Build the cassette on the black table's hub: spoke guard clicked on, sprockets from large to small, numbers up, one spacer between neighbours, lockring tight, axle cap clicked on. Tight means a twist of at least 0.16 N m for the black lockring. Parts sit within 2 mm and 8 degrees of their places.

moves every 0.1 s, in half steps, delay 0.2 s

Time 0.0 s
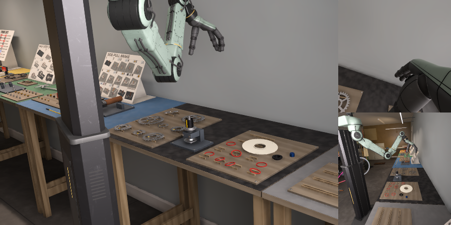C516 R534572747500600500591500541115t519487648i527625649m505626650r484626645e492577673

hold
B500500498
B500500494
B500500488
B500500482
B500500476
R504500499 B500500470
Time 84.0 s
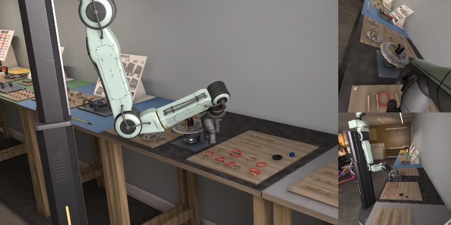C516 R529651663500600500488500599027t522524628i522588631m508553590r487548580e454614629

R499540498500490500500
R499534498500490500500
R500530500500492500500
R500524500
R498518501
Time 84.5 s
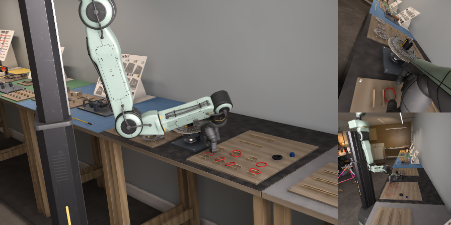C516 R528661662500600500479500598027t522524628i522588631m508553590r487548580e455614629

R498514501
R500510500
Rt501500501
hold
hold
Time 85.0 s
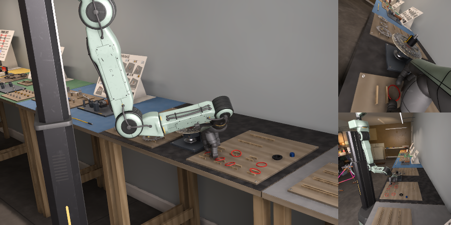C516 R529666663500600500478500597027t521524628i522588630m508553590r487548580e455614629

Rt501503500i500497500
Rt501505500i500495500
R497504499
R497504499t501504500i501496500
Ri501496501
Rt501502500i501496501
Rt501499500i500499500m500500499r500500499
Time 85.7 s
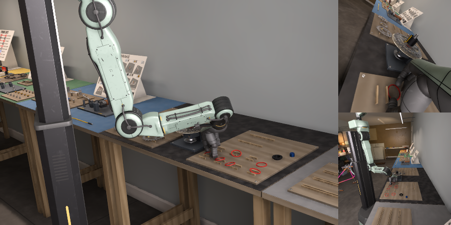C516 R529666663500600500478500597019t522529629i523583630m508553590r487548580e455614629

Rt501502499i500498499m500499496r500500497
Rr500500496
Rt501504499i500496499m500500496r500500496
Rt501503499m500500496r500500497
Rm500500496r500500497
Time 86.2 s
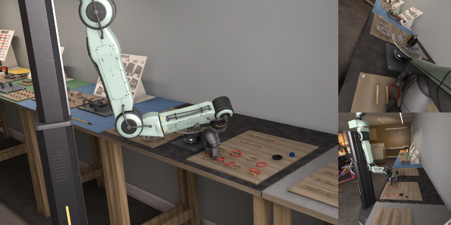C516 R529666663500600500478500597018t522530629i523582630m508552586r487548576e455614629

Rm500500496r500500497
hold
Rm500501497r500501498
R498502501
R498498501
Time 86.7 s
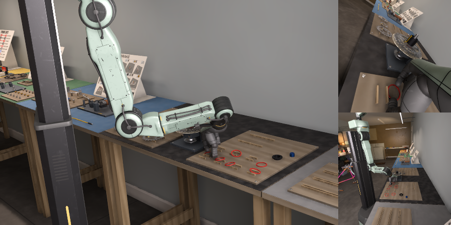C516 R529666663500600500478500597019t521530629i523582630m508552580r487548572e455614629

R497494499m500501499r500501498
R499488498
R500482500
R500478500t500502499r500501500
R500478500t500501499i501497499m500499501r500500501
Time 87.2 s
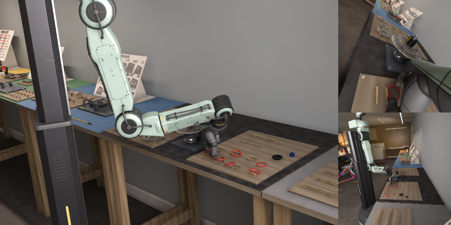C516 R528664662500600500478500597019t522530629i523582630m508554578r487550569e455614629

R500484500m500499503r500500502
Rr500499503
Ri500497499m500500502
hold
hold
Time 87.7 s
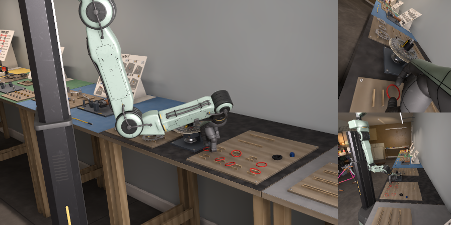C516 R528660662500600500478500597019t523530629i523582630m508553581r487550572e455614629

R501478502500502500500
R499454504501504502500
R495432510501506502500
R493420515501508502500
R487424528501510502500
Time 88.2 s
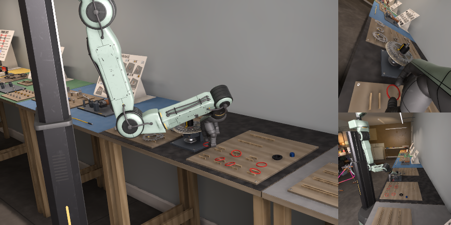C516 R528653663500600500480500598019t523530629i523582630m508553581r487550572e456614629

R481432543501512502500
R475440555501514504500t499502499m500500501
R469448564501514504500i501496499m500499500
R467464569501514504500m500500499r500500499
R466480571503514503500m500500498r500501498
